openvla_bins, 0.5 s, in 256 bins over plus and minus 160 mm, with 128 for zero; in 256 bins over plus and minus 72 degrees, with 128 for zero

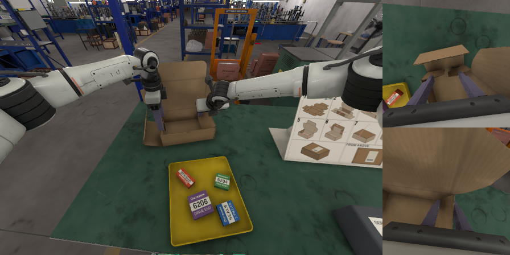R 68 -72 668, -12 15 98, 98 -13 14, 39. L -137 -30 584, 1 70 72, -12 -71 69, 79. Base. Head 0 46. Camera 483, 0 -70 -71

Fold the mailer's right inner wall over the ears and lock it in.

130 141 147 136 128 128 1 128 128 128 128 128 128 159 128 128 128 128 128
